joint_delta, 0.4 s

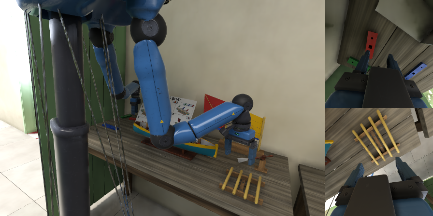R joints 27 6 115 0 -113 -27, 433 -398 162, 13 -7 -99, 0 -100 7, 94. L joints 41 26 72 0 -98 -90, 462 551 79, -1 -1 -100, -76 -65 1, 52. Torso joints 764. Base. Camera -250 -749 529, 59 77 -26, 80 -59 7

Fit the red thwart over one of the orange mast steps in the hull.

R501500500500500499500 L500554335498621460500 B500500500
